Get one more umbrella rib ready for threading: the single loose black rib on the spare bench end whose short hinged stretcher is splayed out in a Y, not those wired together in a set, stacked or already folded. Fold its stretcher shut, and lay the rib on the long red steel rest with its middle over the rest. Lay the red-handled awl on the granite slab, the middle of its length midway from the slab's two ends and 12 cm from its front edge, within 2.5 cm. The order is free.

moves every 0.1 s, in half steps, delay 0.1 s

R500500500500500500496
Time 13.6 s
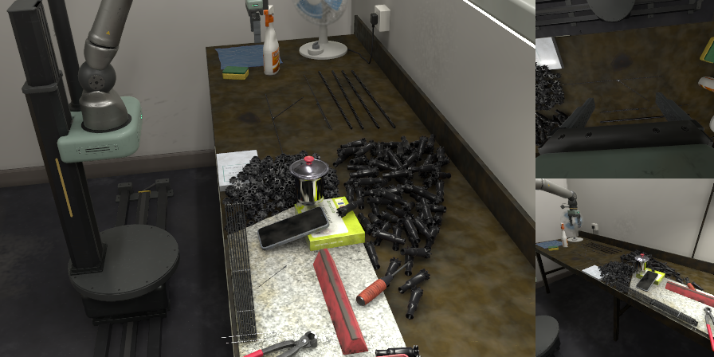C531 R481660734500600500489500599110e393590712

R504504500498494502500
R508512499494482505492
R516522498491470509500
R522532497487458512489
R526546497484450516500
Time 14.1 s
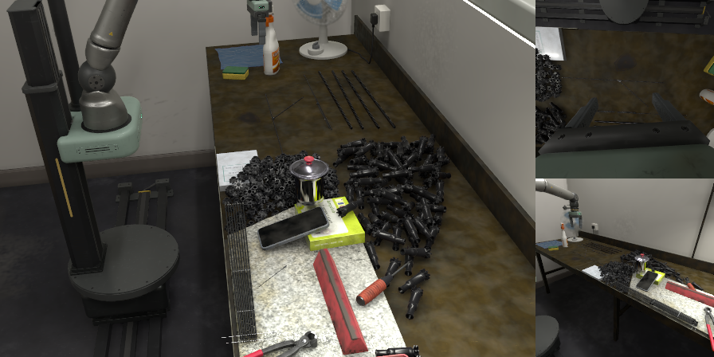C531 R483663733495600494471504596087e398592713

R526558497482444518490
R526568495482440518500
R524574495482438516488
R522584495482438516500
R520594496482440518487
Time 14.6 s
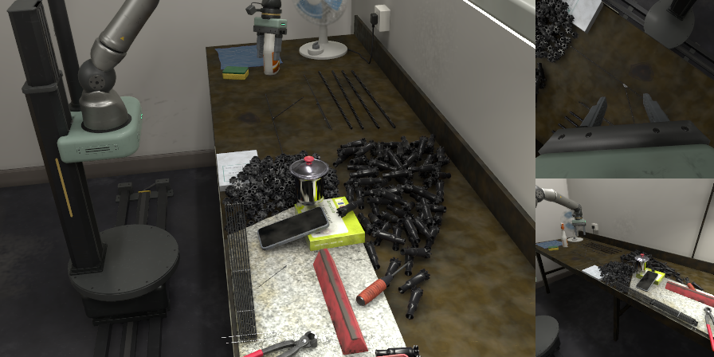C531 R491684732488595470419509559065e415605720

R517598494482444516500
R516602496483448514493
R514604496487456512500
R510608497489464509500
R506596497493474507500
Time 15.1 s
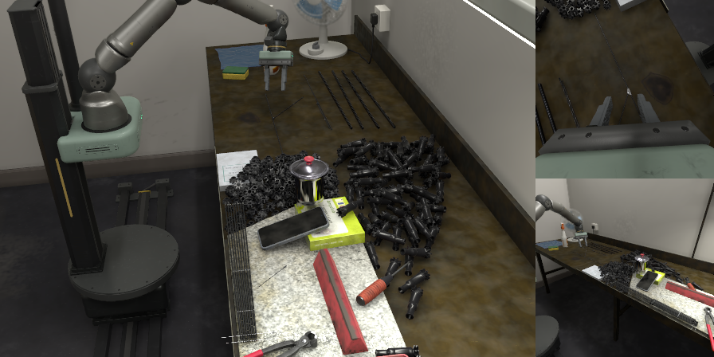C531 R495710731493588453402502518045e424615725

R504580500496486504500
R502558500498494500500
R500538500
R500520500
hold
